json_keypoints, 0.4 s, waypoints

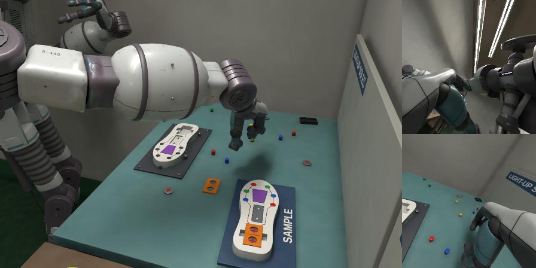R 657 -423 66, 0 9 -100, 78 62 6, 19, tips 24 30 133, 25 85 135, 8 54 92. L 163 39 345, -87 -49 0, -40 72 -57, 119, tips 21 13 152, 30 -130 154, 6 -130 154. Base. Camera 395 -1182 525, 16 86 -48, 99 -17 1
{"right": {"points": [656.1, -433.9, 185.1, 641.4, -434.8, 64.4, 672.0, -410.3, 66.9], "thumb": [24.3, 30.2, 133.2], "index": [25.3, 85.3, 134.8], "middle": [8.4, 54.3, 92.3]}, "left": {"points": [267.9, 97.0, 344.7, 135.1, 88.4, 305.8, 191.1, -11.4, 384.7], "thumb": [21.4, 13.5, 151.9], "index": [29.9, -129.6, 153.6], "middle": [5.8, -130.1, 154.5]}, "base": [0.0, 0.0, 0.000]}

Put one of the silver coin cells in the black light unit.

{"right": {"points": [809.8, -476.2, 163.2, 792.6, -472.0, 42.9, 829.4, -458.6, 44.5], "thumb": [23.9, 30.2, 132.9], "index": [25.2, 85.7, 134.5], "middle": [8.4, 54.2, 93.2]}, "left": {"points": [267.9, 97.2, 344.6, 135.1, 88.5, 305.7, 191.2, -11.1, 384.6]}, "base": [-0.1, 0.0, 0.000]}
